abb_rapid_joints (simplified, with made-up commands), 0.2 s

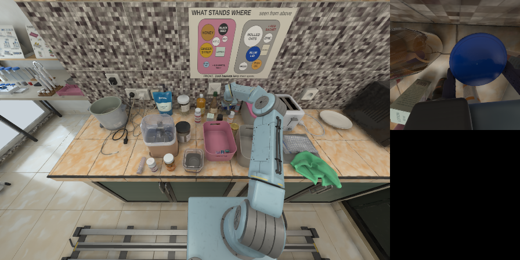R joints 20 66 40 60 -57 59 -12, 778 -28 933, 26 7 -96, 25 -97 0, 72. Torso joints 572. Base. Head 0 49. Camera 18 185 1557, 66 0 -75, 0 -100 0
MoveAbsJ [20.5,66.0,40.4,60.4,-57.0,59.2,-12.3], v10, fine, tool0;
g_MoveTo 71.6;
Set_torso [572.2];
Set_base [0.0,0.0,0.0];
Set_head [0.0,48.7];

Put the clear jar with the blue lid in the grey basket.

g_MoveTo 31.6;
